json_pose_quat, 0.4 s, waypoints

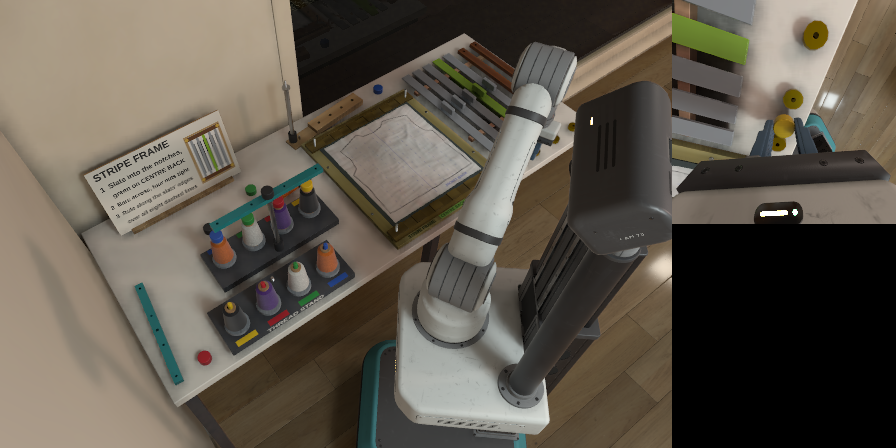R -161 -528 831, 0 0 -100, -90 44 0, 28. Base. Camera 213 562 1998, 9 -57 -82, -99 -10 -4
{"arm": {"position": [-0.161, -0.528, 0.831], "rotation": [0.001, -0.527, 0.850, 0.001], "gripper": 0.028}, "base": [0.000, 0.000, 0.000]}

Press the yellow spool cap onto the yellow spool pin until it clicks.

{"arm": {"position": [-0.092, -0.471, 0.890], "rotation": [0.002, -0.571, 0.821, 0.003], "gripper": 0.000}}
